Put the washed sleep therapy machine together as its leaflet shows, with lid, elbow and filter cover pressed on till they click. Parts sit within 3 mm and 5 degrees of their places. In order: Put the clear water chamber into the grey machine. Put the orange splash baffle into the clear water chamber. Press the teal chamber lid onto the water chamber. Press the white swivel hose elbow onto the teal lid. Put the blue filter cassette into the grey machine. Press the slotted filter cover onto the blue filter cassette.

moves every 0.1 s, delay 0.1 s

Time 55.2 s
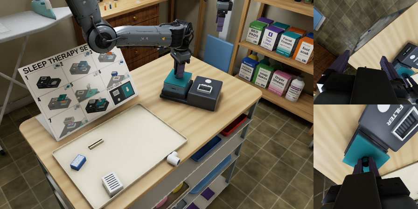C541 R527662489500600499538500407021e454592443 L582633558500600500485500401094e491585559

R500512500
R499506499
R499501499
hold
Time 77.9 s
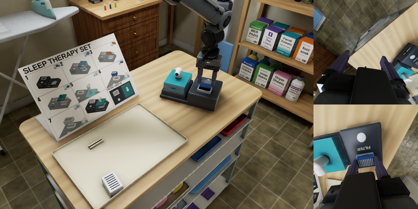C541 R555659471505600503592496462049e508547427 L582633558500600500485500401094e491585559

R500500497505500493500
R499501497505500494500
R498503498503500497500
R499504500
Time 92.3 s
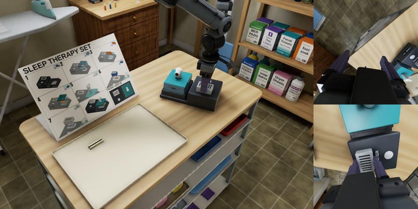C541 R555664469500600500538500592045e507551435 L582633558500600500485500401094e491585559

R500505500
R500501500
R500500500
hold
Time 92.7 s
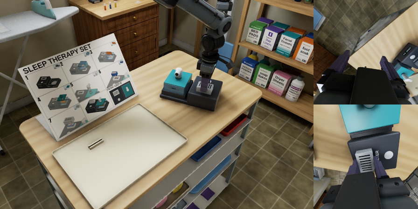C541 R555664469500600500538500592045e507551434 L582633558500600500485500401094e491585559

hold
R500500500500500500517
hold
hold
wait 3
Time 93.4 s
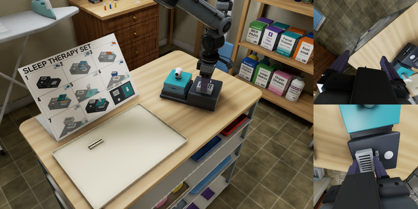C541 R555664469500600500538500592053e507551434 L582633558500600500485500401094e491585559

R500499500
R500494500
R500487500
R500476500
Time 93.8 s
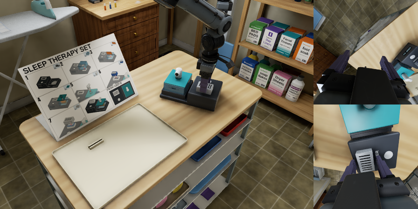C541 R555663469500600500538500592062e507550433 L582633558500600500485500401094e491585559

R500466500e508478480
R501461499
R500463500
R499473500
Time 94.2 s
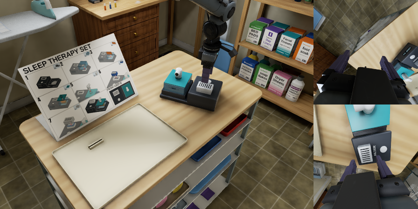C541 R555649469501600500538500592062e510542424 L582633558500600500485500401094e491585559

R499483500
R500492500
hold
hold
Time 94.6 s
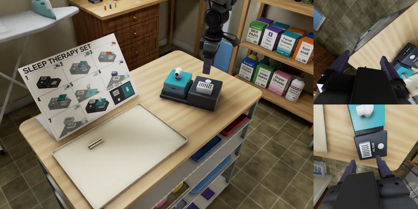C541 R555640469500600500538500592062e511538421 L582633558500600500485500401094e491585559

hold
hold
hold
hold
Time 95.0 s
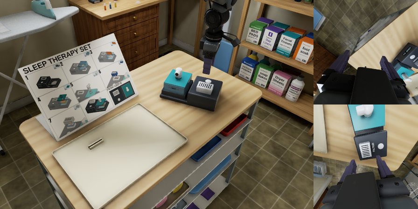C541 R555641469500600500538500592062e511538421 L582633558500600500485500401094e491585559

hold
hold
hold
hold
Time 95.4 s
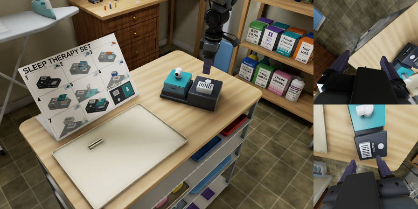C541 R555641469500600500538500592062e511538421 L582633558500600500485500401094e491585559

done
